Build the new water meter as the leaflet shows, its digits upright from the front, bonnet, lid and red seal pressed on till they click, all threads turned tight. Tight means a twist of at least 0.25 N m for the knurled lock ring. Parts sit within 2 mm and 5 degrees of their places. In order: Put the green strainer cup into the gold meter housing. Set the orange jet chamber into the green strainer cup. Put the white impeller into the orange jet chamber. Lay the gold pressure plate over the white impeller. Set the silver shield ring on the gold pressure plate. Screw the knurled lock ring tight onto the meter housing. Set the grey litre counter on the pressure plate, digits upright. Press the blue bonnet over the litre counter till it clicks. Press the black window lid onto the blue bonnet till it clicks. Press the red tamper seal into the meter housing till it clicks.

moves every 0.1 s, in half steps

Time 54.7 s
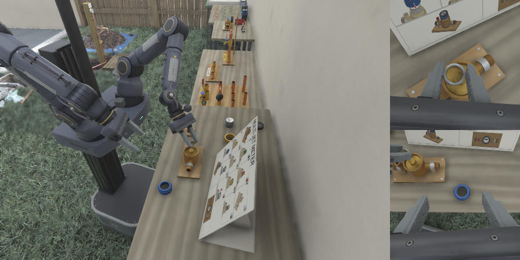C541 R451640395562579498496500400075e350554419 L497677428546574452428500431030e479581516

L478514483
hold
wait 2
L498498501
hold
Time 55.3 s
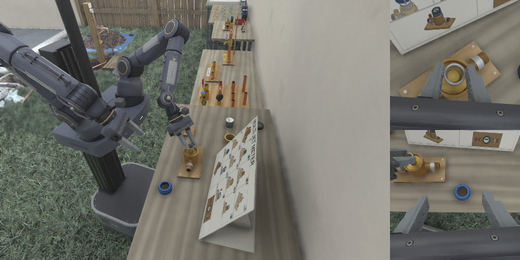C541 R451640395562579498496500400075e350554419 L496678427546574451428500431030e479583513

L500502500
L501506502
L501508502
L501510502
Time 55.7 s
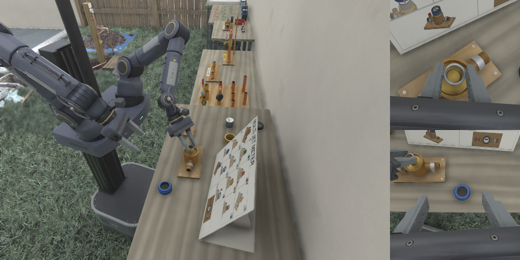C541 R451640395562579498496500400075e350554419 L496680426546574451428500431030e480584513

L500512503
L498516504
L497516502
L498512501
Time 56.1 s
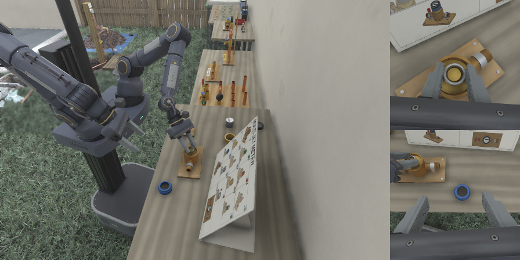C541 R451640395562579498496500400075e350554419 L496683427546574451428500431030e481587512

L501508502
L500506503500500500510
L500504503500500500505
L498502501
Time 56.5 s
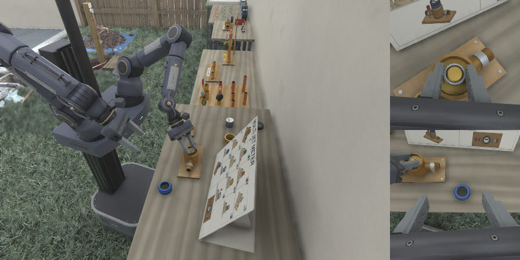C541 R451640395562579498496500400075e350554419 L496685426546574451428500431030e482588511

hold
hold
hold
hold
L495474513501494502500
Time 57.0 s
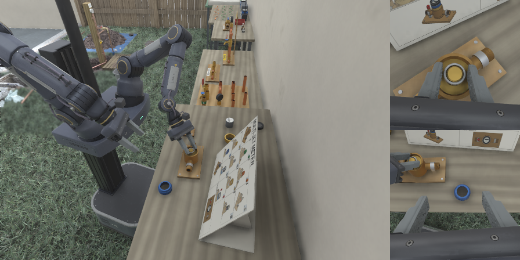C541 R451640395562579498496500400075e351554419 L496685426546574451428500431034e482588511

L500450527502484503540
L528452546506462508500
L557476560509438513500e485480506
L570494561510420517500e499504491
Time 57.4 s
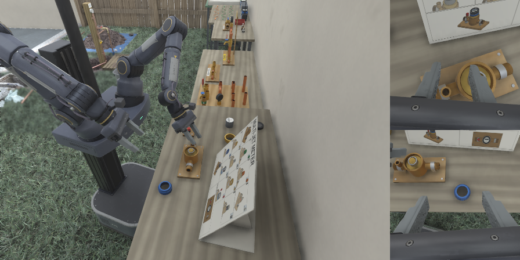C541 R451640395562579498496500400075e350554419 L504677437554580473456499410046e477581514

L565506557508410521500e507520475
L553510551505404524500e514530468
L544512545500404524500
L539514541496400525500
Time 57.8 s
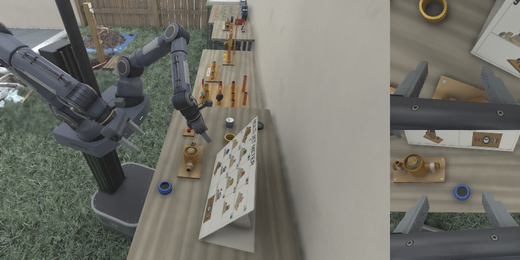C541 R451640395562579498496500400075e350554419 L516679447543589511526499403074e480586509

L535514536492398523500
L532514531488402521500
L534514530484400519500e527548500
L534516527480402514500e527544510
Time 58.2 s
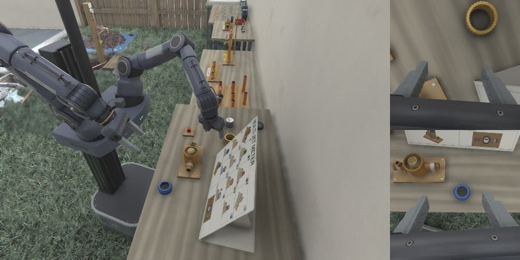C541 R451640395562579498496500400075e350554419 L523683453514596523585500448074e485596506

L537518525479404508500e524538517
L543520523478406503500
L549522524477408502500
L557528528477414499500
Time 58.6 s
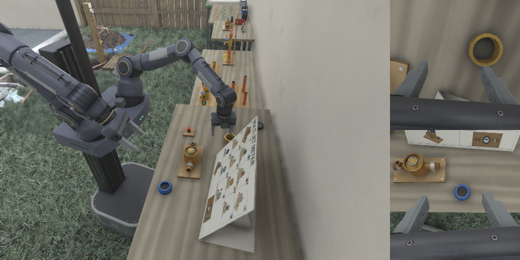C541 R451640395562579498496500400075e350554419 L533688458498599510599500516074e489603511

L565536533479420495500
L554540525485440493500
L537538518491460494500
L519522509496480498500
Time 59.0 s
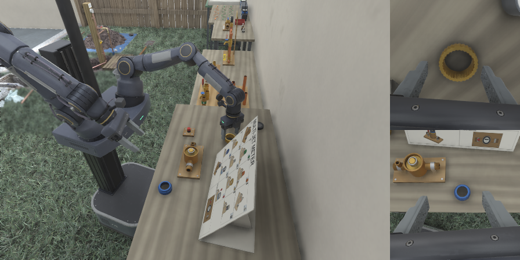C541 R451640395562579498496500400075e350554419 L544696463499600500584500554074e493609515

L505506504499494498500
hold
hold
L496500505
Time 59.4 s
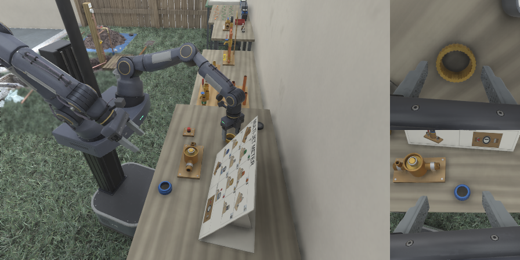C541 R451640395562579498496500400075e350554419 L544696463500600500584500555074e493610515

L496502508
L497508507
L500512503
L498514501
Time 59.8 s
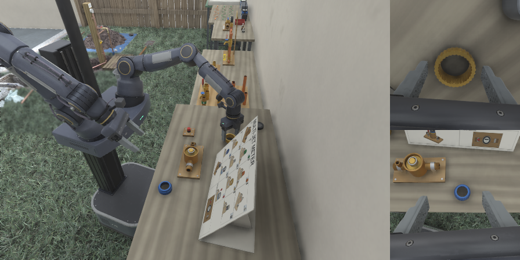C541 R451640395562579498496500400075e350554419 L544699464500600500584500555074e493610516

L498514501500500500472
L498510501
hold
L498500501
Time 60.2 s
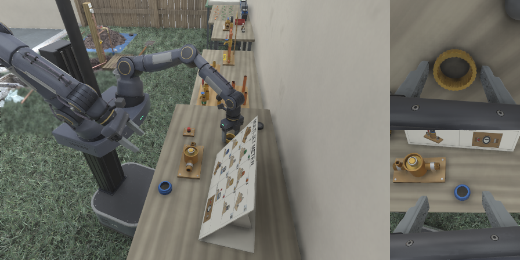C541 R451640395562579498496500400075e350554419 L544700464500600500584500555065e493611516

hold
hold
hold
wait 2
L485470493500490500500
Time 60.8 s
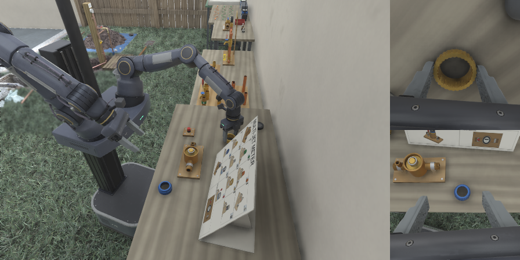C541 R451640395562579498496500400075e350554419 L544700464500600500584500555058e493611516

L470442482500478500500e488460504
L453432467499464498500
L438440458500450500500
L435450453500436500500
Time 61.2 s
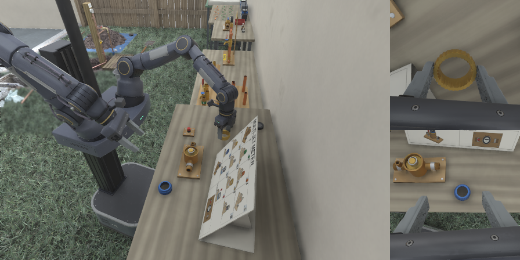C541 R451640395562579498496500400075e350555419 L533687456500600500562500578058e489601515

L437462456500428500500
L441470458500424500500
L443474462500424500500
L443476462500422500500
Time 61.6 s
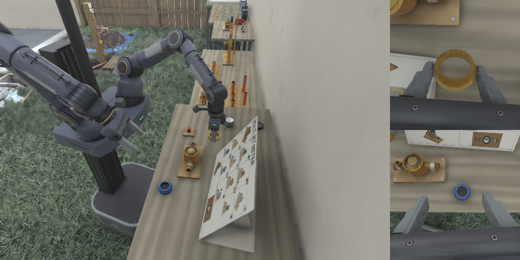C541 R451640395562579498496500400075e350554419 L521681447501600500511500599058e483591508

L443478462498422501500
L440478459498424501500e471476469
L434480456500426500500e469478466
L427482449500432500500
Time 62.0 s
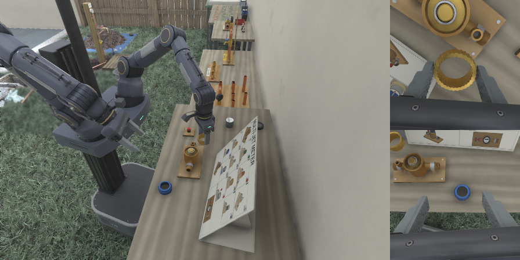C541 R451640395562579498496500400075e350555419 L509678439500600500462500592058e476585501

L423488447500442500500
L433502454500456500500
L450514467498470501500
L474512484498486501500
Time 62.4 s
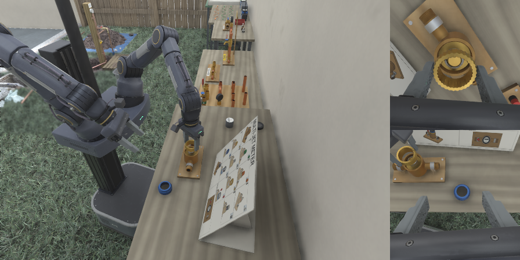C541 R451640395562579498496500400075e350555419 L495679428500600500432500574058e469583493

hold
hold
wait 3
L499498506
hold
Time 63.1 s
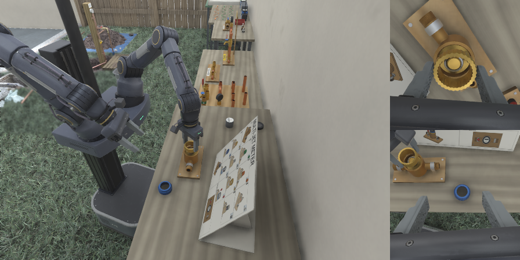C541 R451640395562579498496500400075e350555419 L495679428500600500432500573058e468583492

hold
hold
L500502500500474500500
L502506499500444500500
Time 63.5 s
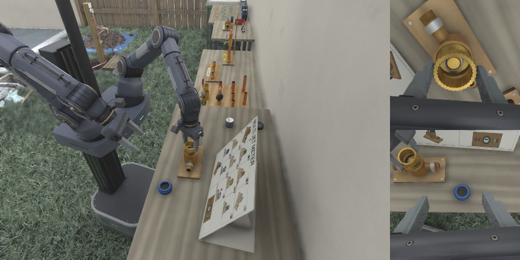C541 R451640395562579498496500400075e350555419 L495679428500600500430500572058e468583492

L500508500500426500500
L498508501499416498500
L498510501500412497500e485498482
L500510503502416499500
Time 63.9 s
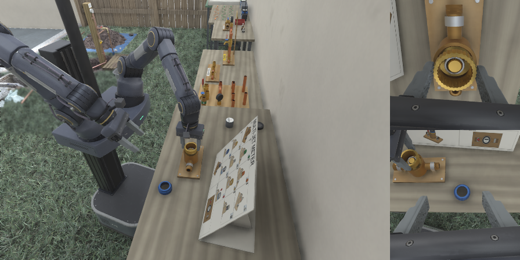C541 R451640395562579498496500400075e350554419 L495682428501600500401500513058e464582488

L500508503500448500500
L500506503500486500500
L500502503498530501500
L500500503498564501500
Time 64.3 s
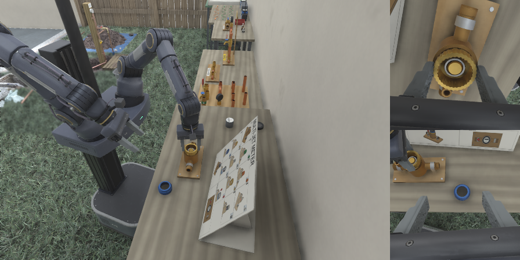C541 R451640395562579498496500400075e350554419 L495683428500600500400501494058e464582486

L500500503500590500500
L500500503500606500500
L500500503500610500500
L500500503500610500500e531520520
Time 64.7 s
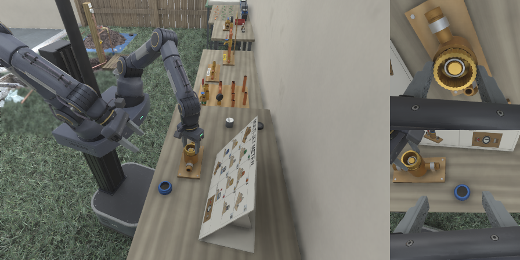C541 R451640395562579498496500400075e350554419 L495683428501600500426501567058e468584490

L500500503501612502500
L500500503501612502500
L500500503501610502500
L500500503501612502500
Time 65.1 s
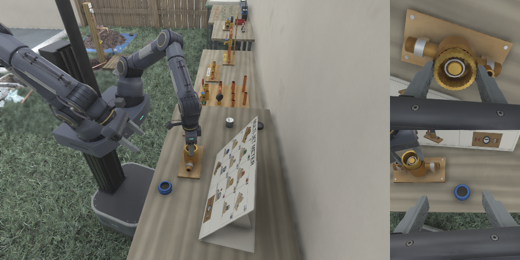C541 R451640395562579498496500400075e350555419 L495683428501600500490500600058e474588494

L500500503501612502500
L500500503500612500500e525524512
L500500503500612500500
L500500503500610500500
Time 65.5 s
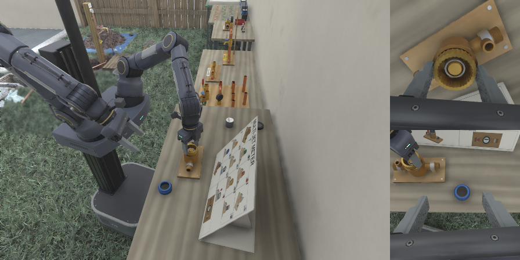C541 R451640395562579498496500400075e350554419 L495683428500600500575500567058e479592497

L500500503500612500500
L500500503500614500500e519524509
L500500503500612500500
L500500503500612500500
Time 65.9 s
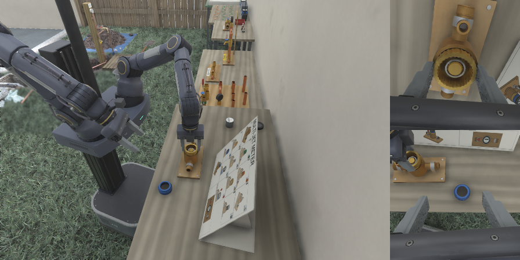C541 R451640395562579498496500400075e350554419 L495683428500600500599500489058e482596500

L500500503500612500500
L500500503500610500500e517526510
L500500503500612500500
L500500503500612500500
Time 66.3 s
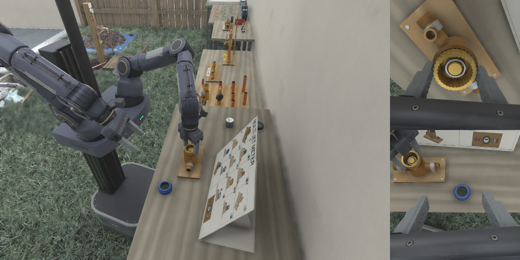C541 R451640395562579498496500400075e350554419 L495683428500600500558500419058e485601502

L500500503500612500500
L498500501500612500500
L500500503500610500500e512524506
L500500503500610500500
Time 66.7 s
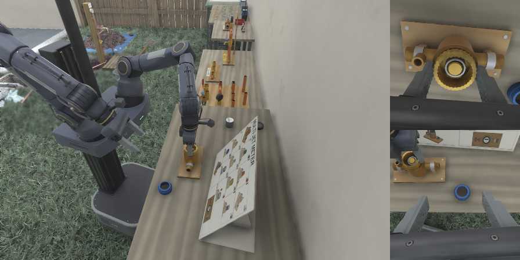C541 R451640395562579498496500400075e350554419 L495683428501600500478500402058e488605503

L500500503500610500500
L500500503500608500500
L500500503500600500500e508518504
L500502503500582500510
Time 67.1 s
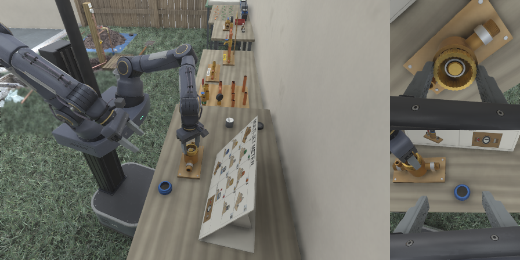C541 R451640395562579498496500400075e350554419 L495683428501600500415500447058e489608504

L500502503500552500500
L500502503500524500500
L500500503500508500500
hold
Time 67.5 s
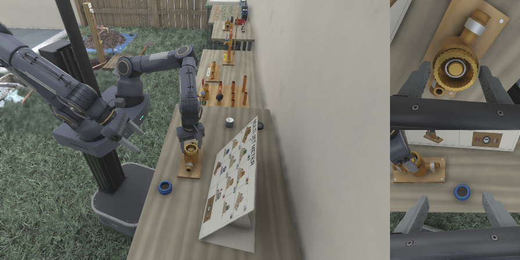C541 R451640395562579498496500400075e350554419 L495684428500600500405500470068e490609505

hold
hold
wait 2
L498500501500468500500
L498500501500434500500e498496497
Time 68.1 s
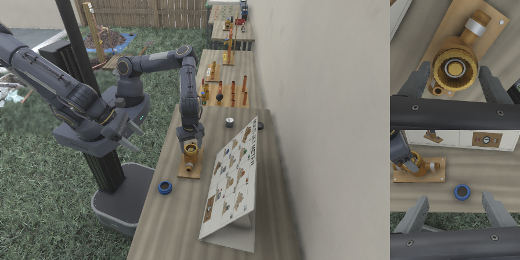C541 R451640395562579498496500400075e350554419 L495684428500600500406500467068e489609504

L498498501500412500500
L500498503500400500500
L500498503499394498500e494486495
L497498502499390498500
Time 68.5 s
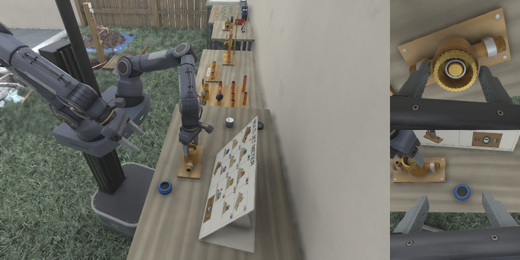C541 R451640395562579498496500400075e350554419 L495684428501600500457500410068e488606504

L497498502500392500500
L498498501500392500500
L498500501500392500500e491488491
L500498503500392500500
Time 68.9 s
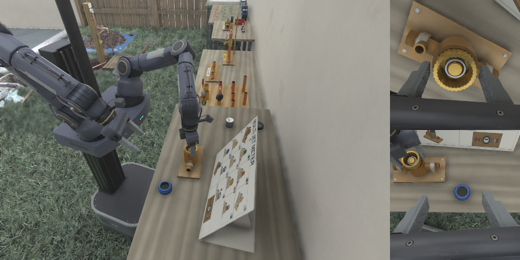C541 R451640395562579498496500400075e350554419 L495684428501600500526500403068e486602502

L500498503500390500500
L498498501500390500500
L498500501500392500500e490486493
L498498501499392498500
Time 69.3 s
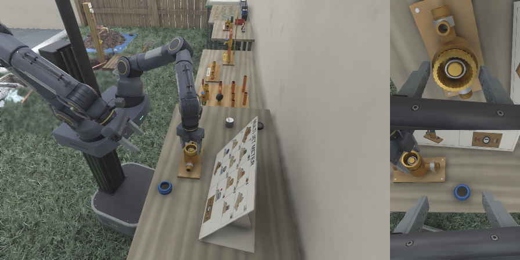C541 R451640395562579498496500400075e350554419 L495684428500600501593500463068e483598500

L498498504500392500500
L497498502500390500500
L498498501500390500500e488486489
L498498501500392500500
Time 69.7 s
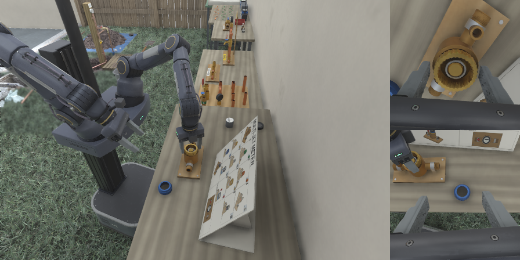C541 R451640395562579498496500400075e350554419 L495684428500600501591500541068e480594498

L500498503500392500500
L500498503499392498500
L500500503499392498500
L498498501500392500500e484488487
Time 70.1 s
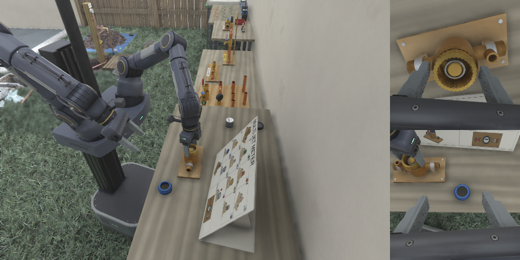C541 R451640395562579498496500400075e350554419 L495684428500600500533500595068e476589495

L498498501500404500500
L500498503500422500479
L500498503500450500500
L500500503500476500500
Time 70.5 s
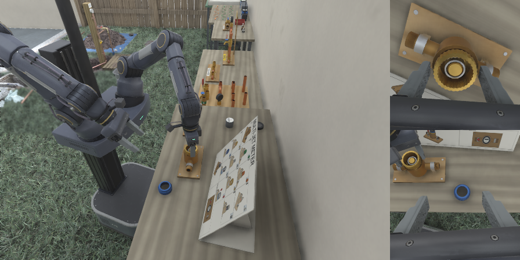C541 R451640395562579498496500400075e350554419 L495684428500600500475500597061e473587493

hold
L498500501
hold
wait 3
L498500501500532500500
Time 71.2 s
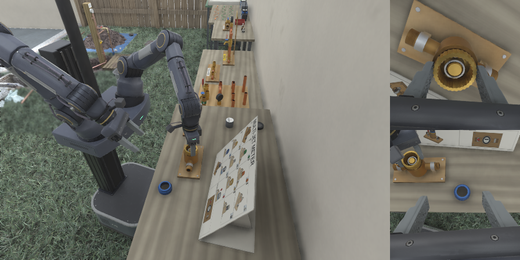C541 R451640395562579498496500400075e350554419 L495684428500600501472499596058e473587493

L498500501500566500500
L498500501500590500500
L498500501498602501500e524520517
L498500501498608501500
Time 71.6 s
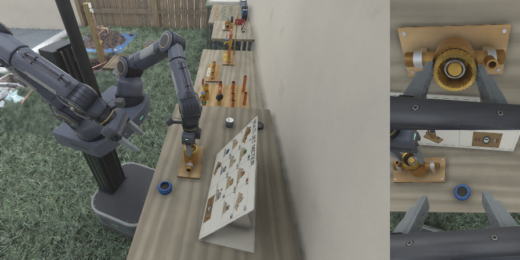C541 R451640395562579498496500400075e350554419 L495684428500600501533499595058e476590495

L498500501500608500500
L498500501500610500500
L498500501500608500500e522524514
L498500501501610502500
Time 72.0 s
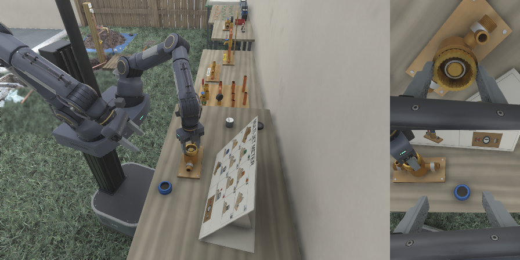C541 R451640395562579498496500400075e350554419 L495684428501600501591499541058e480594498

L498500501501606502500
L498500501498606501500
L498500501498610501500
L498500501501608502500e517528510
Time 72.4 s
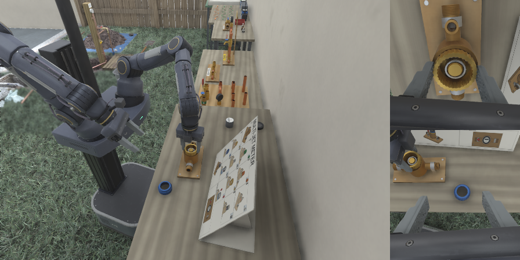C541 R451640395562579498496500400075e350554419 L495684428501600500593499463058e483598500

L498500501501610502500
L498500501501606502500
L498500501501608502500
L498500501501608502500
